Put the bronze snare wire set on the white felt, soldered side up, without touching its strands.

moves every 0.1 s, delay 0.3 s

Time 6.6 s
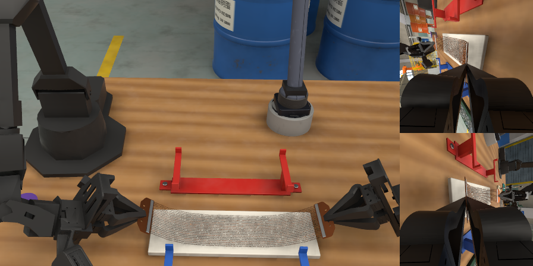C539 R479632361575553540558418499000 L552629355414551498551586500000

R499506494497499502526 L494500499497501499526
R499508494 L494502499
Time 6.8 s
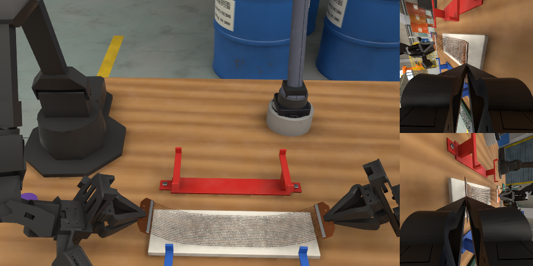C539 R479632361575552540558418499000 L552629355414551498551586500000

R500508495498499503525 L493501499498500499530
R501507496 L494499498
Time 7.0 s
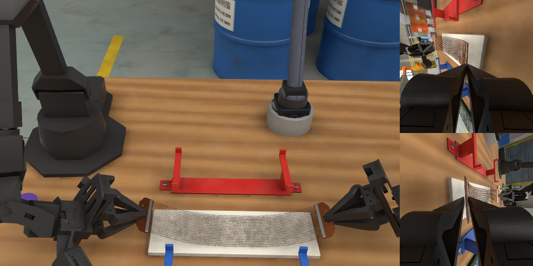C539 R479633361575553540558419499015 L553631355415552498552585500010

R500504496498500502513 L496497498498500500518
R495499496 L503491498
